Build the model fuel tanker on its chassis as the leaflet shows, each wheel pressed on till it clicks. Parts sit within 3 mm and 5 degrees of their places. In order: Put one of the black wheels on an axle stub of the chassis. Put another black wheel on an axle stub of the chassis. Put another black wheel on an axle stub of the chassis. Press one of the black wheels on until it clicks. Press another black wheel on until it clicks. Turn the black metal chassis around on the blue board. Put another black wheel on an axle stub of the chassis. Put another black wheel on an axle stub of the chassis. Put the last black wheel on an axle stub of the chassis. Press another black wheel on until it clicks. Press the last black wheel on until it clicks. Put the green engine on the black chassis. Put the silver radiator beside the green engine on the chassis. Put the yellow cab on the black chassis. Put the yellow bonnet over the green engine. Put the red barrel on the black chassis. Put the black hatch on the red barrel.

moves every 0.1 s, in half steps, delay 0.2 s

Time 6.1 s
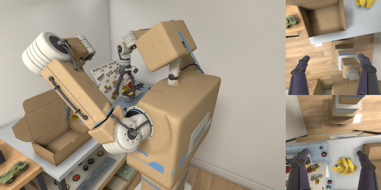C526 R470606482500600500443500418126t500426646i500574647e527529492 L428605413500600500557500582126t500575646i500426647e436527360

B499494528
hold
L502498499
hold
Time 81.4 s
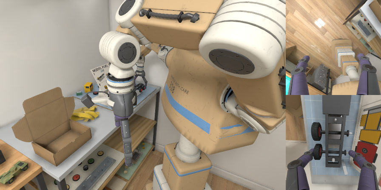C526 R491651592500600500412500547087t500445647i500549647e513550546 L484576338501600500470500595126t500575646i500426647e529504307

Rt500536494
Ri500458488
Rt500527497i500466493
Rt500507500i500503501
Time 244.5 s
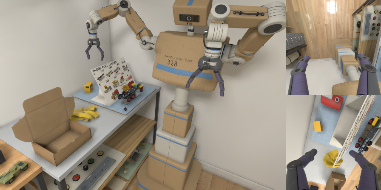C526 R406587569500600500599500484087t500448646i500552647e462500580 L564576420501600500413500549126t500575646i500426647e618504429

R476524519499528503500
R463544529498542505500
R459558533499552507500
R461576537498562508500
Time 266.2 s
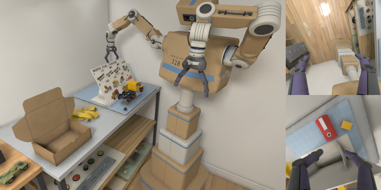C526 R427613626500600497580502560054t500464646i500535646e478516608 L549576420500600500427500568126t500575646i500426647e604504416

R519584561503408503500
R511576557503414503500
R507566553504424502500
R506552543504440502500
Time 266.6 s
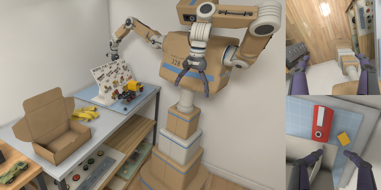C526 R432633639500600498522502598054t500464646i500535646e473528611 L549576420500600500427500568126t500575646i500426647e604504416

R505538533501456501500
R505518517501476501500
R504504504
hold
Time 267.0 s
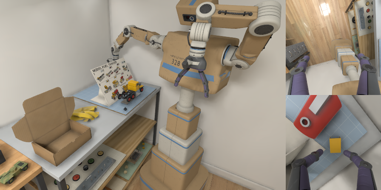C526 R433645649501600500475501597054t500464646i500535646e470542613 L549576420500600500427500568126t500575646i500426647e604504416

hold
hold
hold
hold
R503508500
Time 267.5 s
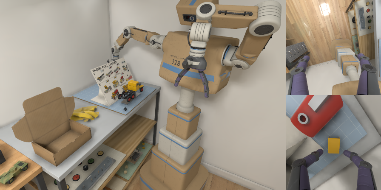C526 R433646649500600500472500596054t500464646i500535646e470543613 L549576420500600500427500568126t500575646i500426647e604504416

R503522503499500501500
R503532503
R501538501
R503536500
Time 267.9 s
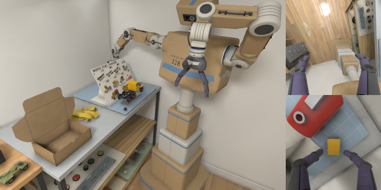C526 R433650650500600500472500596054t500464646i500535646e470546613 L549576420500600500427500568126t500575646i500426647e604504416

R503530500
R503520500
R503512500
R503504500
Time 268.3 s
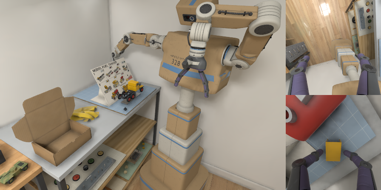C526 R432658650500600499472501596054t500464646i500535646e470554613 L549576420500600500427500568126t500575646i500426647e604504416

hold
hold
R504496499500498500500
hold
R503496500
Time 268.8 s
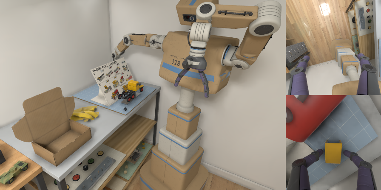C526 R432659650500600500472500596054t500464646i500535646e470557613 L549576420500600500427500568126t500575646i500426647e604504416

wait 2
Rt500505500i500495500
hold
Rt500505500i500495500
Rt500505500i500495500
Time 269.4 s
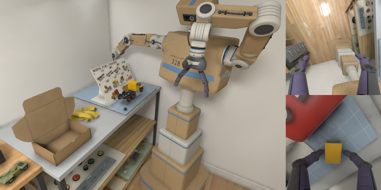C526 R432659650500600500471500596052t500465646i500535646e470557613 L549576420500600500427500568126t500575646i500426647e604504416

Rt500505500i500495500
Rt500505500i500495500
Rt500501500i500499500
Rt500507498i500488497
Rt500515495i500477492
Rt500520493i500471489
hold
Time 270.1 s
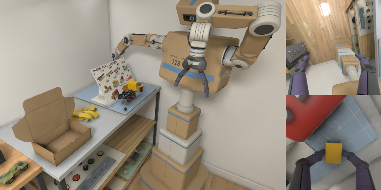C526 R432659650500600500471500596037t500473646i500527646e470557613 L549576420500600500427500568126t500575646i500426647e604504416

Rt500520493i500472489
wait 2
R503484500
R503470500
R504452496
R505440488
R503426476
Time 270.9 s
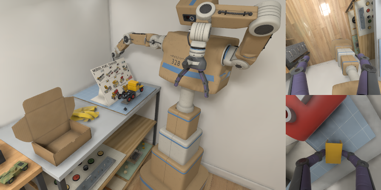C526 R432656650500600500471500596036t500474645i500526646e470553613 L549576420501600500427500568126t500575646i500426647e604504416

R499416466
R493410456
R486412448e507428478
R480410445
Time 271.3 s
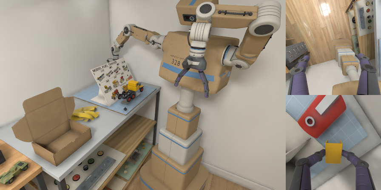C526 R432641645499600500471500596036t500474645i500526646e470536612 L549576420501600500427500568126t500575646i500426647e604504416

R479412446
R480410448
R483408445
R489406446
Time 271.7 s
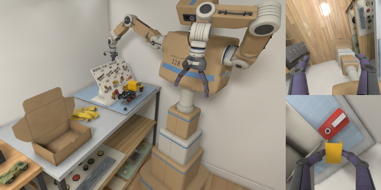C526 R428623634499600500471500596036t500474645i500526646e472520605 L549576420501600500427500568126t500575646i500426647e603503416

R493404444
R501404441
R511404437
R519414435
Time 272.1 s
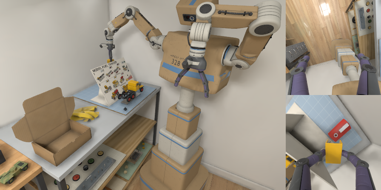C526 R424603622499600500471500596036t500474645i500526646e476507597 L549576420501600500427500568126t500575646i500426647e604503416

R525428438e539460478
R526450448499502499500e535480506
R523470463e524494518
R515486481e511500512
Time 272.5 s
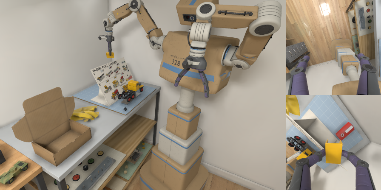C526 R427585608499600500471499596036t500474645i500526646e485495589 L549576420501600500427500568126t500575646i500426647e603503416

R507494493e500502503
hold
hold
hold
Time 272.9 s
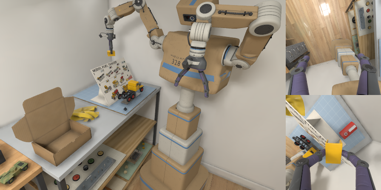C526 R430581603500600500472500596036t500474645i500526646e489494591 L549576420500600500427500568126t500575646i500426647e603503416

B498506499
B495517496
B492529493
B489539491
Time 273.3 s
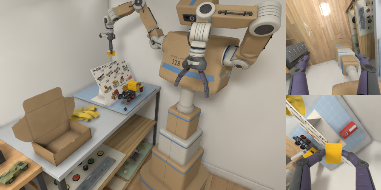C526 R430582602500600500472500596036t500474645i500526646e490494591 L550576420501600500427500568126t500575646i500426647e604504416

B486546490
B485551489
B485555487
B485555487
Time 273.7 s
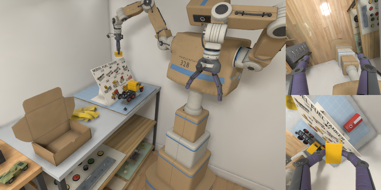C526 R449580598500600500474500597036t500474645i500526646e507493586 L563576412500600500428500570126t500575646i500426647e618504407

B485551489
B487544490
B490534492
B493525495
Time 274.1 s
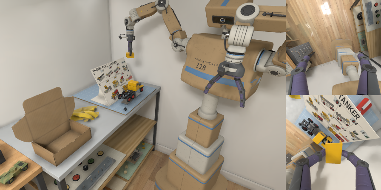C526 R473581591500600500478500598036t500474645i500526646e530494577 L580576402501600500431500573126t500575646i500426647e634504395

B496513497
hold
hold
hold
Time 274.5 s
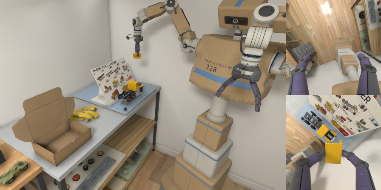C526 R485581588500600500480500598036t500474645i500526646e541494573 L589576396500600501432500574126t500575646i500426647e641504389

hold
hold
hold
hold
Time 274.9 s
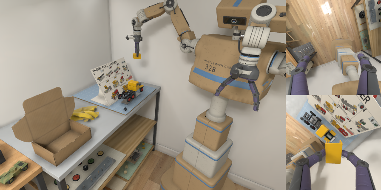C526 R484581589500600500480500598036t500474645i500526646e542494573 L588576397501600500433500574126t500575646i500426647e642503389

hold
R504508498500516500500
R504518496500536500500e495520528
R504530493500554500500e491538553
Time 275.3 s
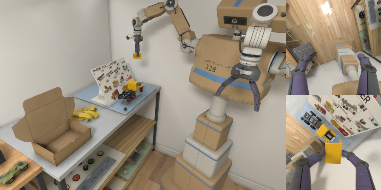C526 R484581589500600500480500598036t500474645i500526646e542494573 L588576397501600500432500574126t500575646i500426647e642503389

R504540493500568500500e487548557
R505548491500582500500e487548548
R505552489500590500500e485546539
R505552489503590500500
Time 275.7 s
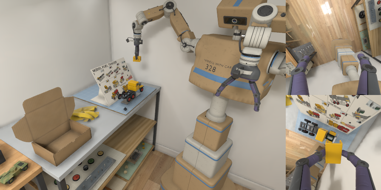C526 R484588587500600499518501598036t500474645i500526646e540501582 L588576397500600500432500574126t500575646i500426647e642503389

R505552489503590500500
R507552490500590500500
R507554490500592500500
R505554489500592500500
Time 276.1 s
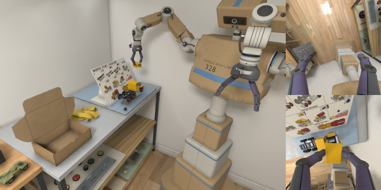C526 R485600585500600500576500565036t500474645i500526646e538510590 L588576397501600500432500574126t500575646i500426647e642504389

R505552489500590500500
R507548490501584501500
R505544491501576501500
R504534493500562500500
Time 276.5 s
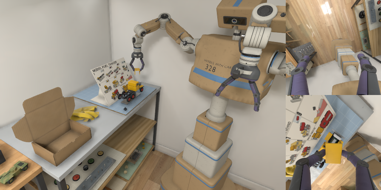C526 R485613583501600500600499501036t500474645i500526646e534521595 L588576397500600500432500574126t500575646i500426647e642503389

R504524496500544500500
R503510497501524501500
R504500498
hold
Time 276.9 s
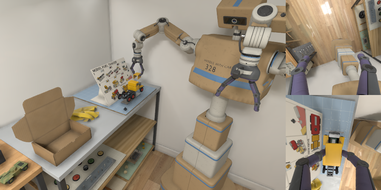C526 R485621581500600500590500456036t500474645i500526646e532527597 L588576397500600500432500574126t500575646i500426647e642504389

hold
hold
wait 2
R504502501499500501500
R504510501
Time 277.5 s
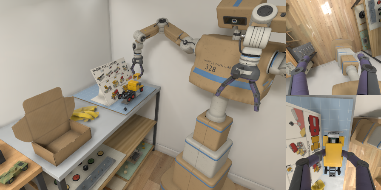C526 R485622581500600500588500453036t500474645i500526646e532528597 L588576397501600500432500574126t500575646i500426647e642503389

R503516500499498501500
R506522500499498504500
R504520498
R503512500
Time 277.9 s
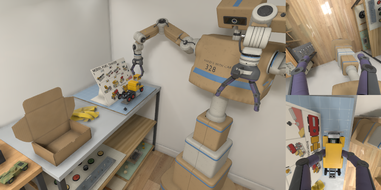C526 R486624581500600500588500453036t500474645i500526646e532529597 L588576397500600500432500574126t500575646i500426647e642503389

R504504501
hold
R503496500
hold
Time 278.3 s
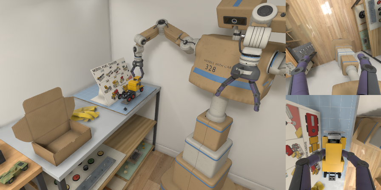C526 R486628581498600499589501454036t500474645i500526646e532530598 L588576397501600500432500574126t500575646i500426647e642504389

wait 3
R503498497506500497500
R501500496510500496500
R501502496513500495500
R501504496511500494500
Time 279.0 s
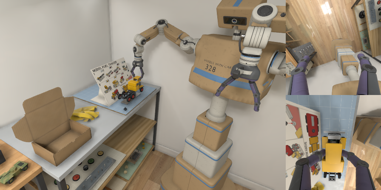C526 R486628581499600501589501454036t500474645i500526646e531530597 L588576397500600500432500574126t500575646i500426647e642503389

R503508497
R504508498
R503504497
R501500496
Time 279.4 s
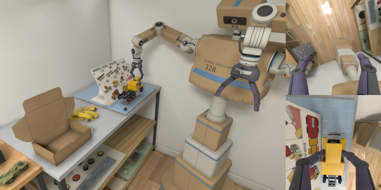C526 R485630580503600508589501454036t500474645i500526646e527534595 L588576397501600500432500574126t500575646i500426647e642504389

R501498496
hold
R503500500499500501500
R504504501494500503500
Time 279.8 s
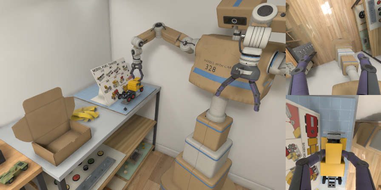C526 R485631580502600508589501454036t500474645i500526646e526535595 L588576397500600500432500574126t500575646i500426647e642503389

R504504501493500504500
R504502501494500503500
R504500501
R503498500499500501500
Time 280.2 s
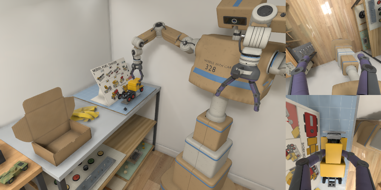C526 R485632580501600505588502453036t500474645i500526646e527534596 L588576397501600500432500574126t500575646i500426647e642503389

hold
hold
hold
R504502501496500502500
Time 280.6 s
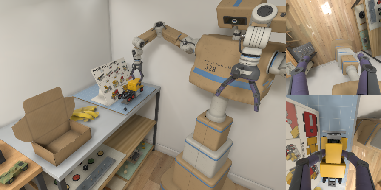C526 R485633580500600503588502453036t500474645i500526646e528534596 L588576397501600500432500574126t500575646i500426647e642504389

R504508504493500502500
R504516504494500503500
R503522503
R504522501499500501500
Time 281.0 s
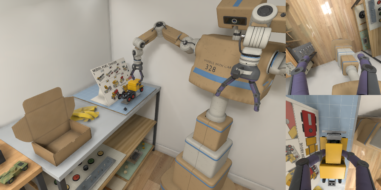C526 R485635580499600500588501453036t500474645i500526646e528534596 L588576397501600500432500574126t500575646i500426647e642504389

R503518500
R503512500
R503508500
R506506500
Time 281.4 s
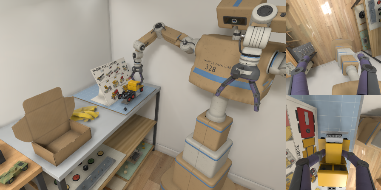C526 R485640581499600499588501453035t500474645i500526646e528536596 L588576397501600500432500574126t500575646i500426647e642504389

hold
Ri500474491
hold
hold
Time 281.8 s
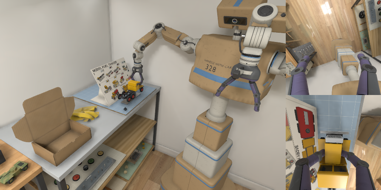C526 R485640581498600499588501453035t500473645i500525645e527536596 L588576397500600500432500574126t500575646i500426647e642503389

R504498501
R504492501
R503484500
R503474500
R503470500
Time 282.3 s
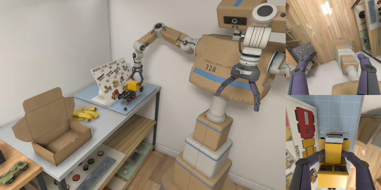C526 R485640581499600499588501453036t500473645i500526645e528536596 L588576397501600500432500574126t500575646i500426647e642504389

R503470500
R503470500
R503472500
R504474501
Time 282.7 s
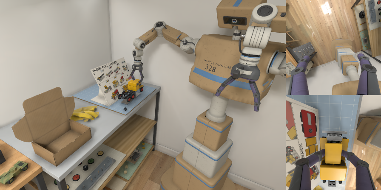C526 R485635581498600500588501453036t500474645i500526645e529533597 L588576397500600500433500574126t500575646i500426647e642503389

R507478501
R510488501
R510494501
R507496501
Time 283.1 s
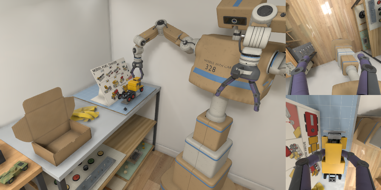C526 R485630581498600499588501453036t500474645i500526645e531530597 L588576397501600500432500574126t500575646i500426647e642503389

hold
hold
hold
hold
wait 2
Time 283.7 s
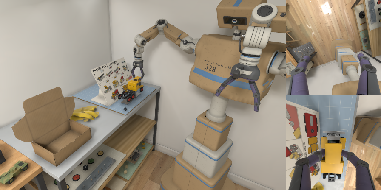C526 R486629581499600499588501453036t500474645i500526645e531530597 L588576397501600500432500574126t500575646i500426647e642503389

R501496499506498497500
R498496496511498494500
R498498496511500494500
R500502497510500496500
R503506497
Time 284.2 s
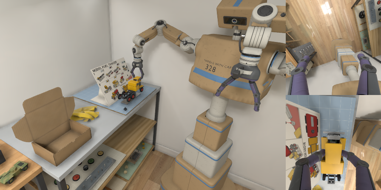C526 R486629581501600504589501454036t500474645i500526645e529531596 L588576397500600500432500574126t500575646i500426647e642503389

R503506500503500500500
R503502497
R501498493
R501498496
